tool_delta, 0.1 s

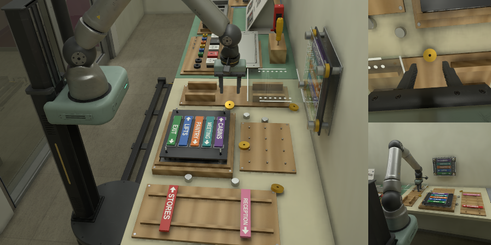R 123 710 1170, 1 100 8, -99 0 13, 51. Base. Camera 786, -4 59 81, 100 7 0

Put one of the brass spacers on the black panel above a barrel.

R500500507500502500500 B500500500
